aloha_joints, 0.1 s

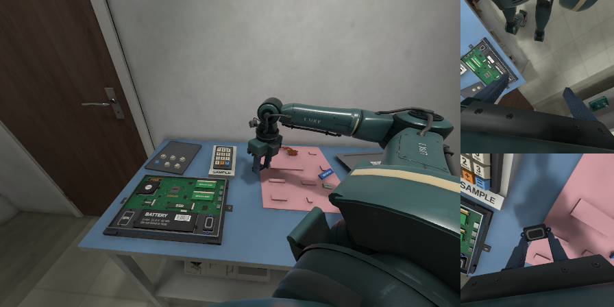R joints 101 87 -102 113 -90 89 29, 366 -427 72, 1 0 -100, -6 -100 0, 41. L joints 158 36 -112 99 145 -104 59, 316 157 399, 0 0 -100, 0 100 0, 110. Torso joints 325. Base. Head -40 36. Camera 97 -56 449, 62 -52 -58, -64 -77 0
[2.750, 0.629, -1.959, 1.723, 2.528, -1.815, 1.024, 1.00, 1.770, 1.521, -1.778, 1.964, -1.566, 1.551, 0.503, 0.37, 0.325, 0.000, 0.000, 0.000, -0.697, 0.620]

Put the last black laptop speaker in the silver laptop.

[2.749, 0.630, -1.957, 1.723, 2.527, -1.815, 1.025, 1.00, 1.873, 1.372, -1.905, 2.014, -1.533, 1.496, 0.578, 0.27, 0.325, 0.000, 0.000, 0.000, -0.696, 0.620]
